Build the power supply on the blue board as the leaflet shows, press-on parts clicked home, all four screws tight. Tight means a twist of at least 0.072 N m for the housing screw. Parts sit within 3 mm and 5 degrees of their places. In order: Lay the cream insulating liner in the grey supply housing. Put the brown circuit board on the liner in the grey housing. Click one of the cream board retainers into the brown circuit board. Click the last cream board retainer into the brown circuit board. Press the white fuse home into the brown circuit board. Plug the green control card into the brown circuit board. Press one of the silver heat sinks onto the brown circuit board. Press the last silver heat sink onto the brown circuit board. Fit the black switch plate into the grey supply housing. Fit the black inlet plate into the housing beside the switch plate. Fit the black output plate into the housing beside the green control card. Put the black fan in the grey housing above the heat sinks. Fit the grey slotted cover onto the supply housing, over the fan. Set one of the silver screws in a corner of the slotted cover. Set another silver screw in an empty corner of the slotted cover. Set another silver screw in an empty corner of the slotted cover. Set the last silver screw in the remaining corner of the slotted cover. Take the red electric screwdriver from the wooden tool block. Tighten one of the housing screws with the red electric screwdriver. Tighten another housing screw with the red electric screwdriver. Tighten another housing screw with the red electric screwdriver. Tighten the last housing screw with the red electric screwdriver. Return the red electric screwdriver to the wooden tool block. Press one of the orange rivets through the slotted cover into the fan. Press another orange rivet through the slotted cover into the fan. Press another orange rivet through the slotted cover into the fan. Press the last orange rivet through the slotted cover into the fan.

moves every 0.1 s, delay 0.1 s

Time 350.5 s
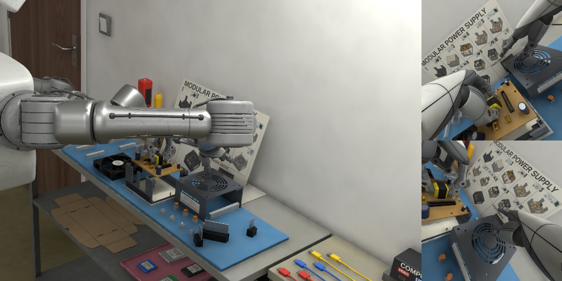C524 R514707630500600500532500595059t526589616i537658600m506669605r475660601e517618529 L475702653500600500425500434022t516467634i525428635m507428635r489454560e385670688

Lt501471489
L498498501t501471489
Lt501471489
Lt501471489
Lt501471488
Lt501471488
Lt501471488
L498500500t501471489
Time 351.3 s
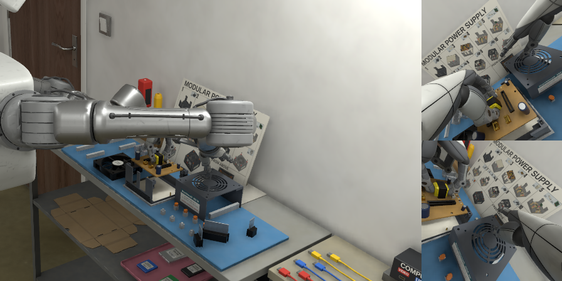C524 R514707630500600500532500595059t526589616i537658600m506669605r475660601e517618529 L475702653500600500425500434022t516467634i525428635m507428635r489454560e385670689

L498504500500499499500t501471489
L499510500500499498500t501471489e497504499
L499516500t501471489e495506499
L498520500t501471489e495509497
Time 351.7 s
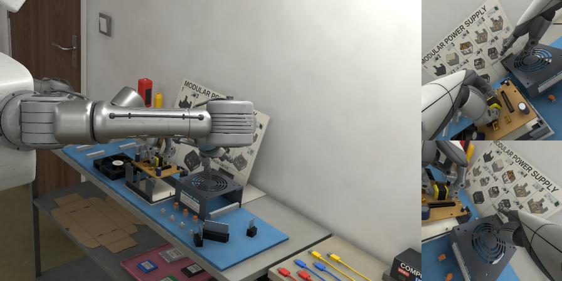C524 R514707630500600500532500595059t526589616i537658600m506669605r475660601e517618529 L475705654501600500425501433022t516467634i525428635m507428635r489454560e384671688

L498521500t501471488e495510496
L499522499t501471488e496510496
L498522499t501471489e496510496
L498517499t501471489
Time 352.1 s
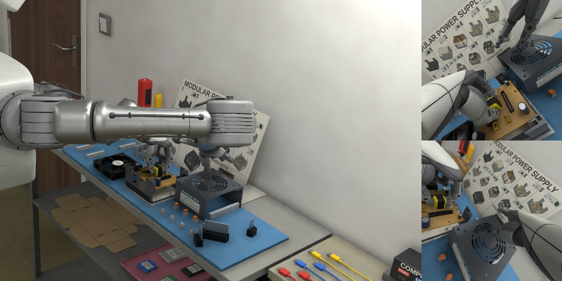C524 R514707630500600500532500595059t526589616i537658600m506669605r475660601e517618529 L475714654502600500425501433022t516467634i525428635m507428635r489454560e382675687

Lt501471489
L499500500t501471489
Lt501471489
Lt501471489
